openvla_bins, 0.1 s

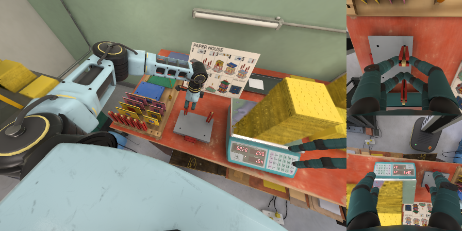R 360 109 267, 0 50 87, -98 -19 11, 112, tips 19 -66 131, 19 66 131, -19 66 131, -19 -66 131. L 97 -55 651, -1 51 86, 32 -81 48, 13, tips 19 14 130, 19 -15 131, -19 -5 127, -19 6 128. Base. Head 25 60. Camera 1482, 0 -50 -87

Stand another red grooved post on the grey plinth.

128 128 128 128 128 128 255 128 128 128 128 128 128 128 128 128 128 128 128 128 128 129 127 128 128 0 128 128 128 128 128 128 128 128 128 128 128 128 128 128 128 128 128
